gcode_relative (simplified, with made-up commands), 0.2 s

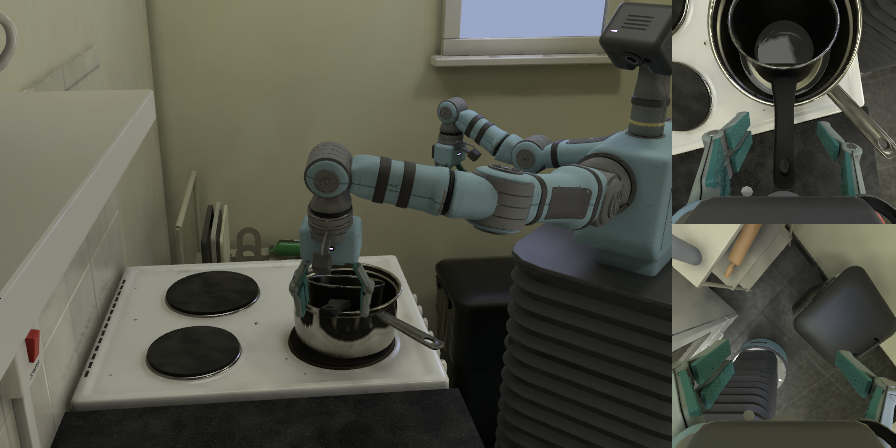R 552 -211 915, 0 0 -100, 0 -100 0, 120. L 259 624 1034, 10 -15 -98, -86 -50 -1, 83. Camera -352 1361 1546, 59 -72 -37, -77 -63 0

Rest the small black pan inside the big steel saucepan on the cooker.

T2 G91 G1 X2.0 Y-4.7 Z36.3 A0.1 B0.1 C0.0 S113.8
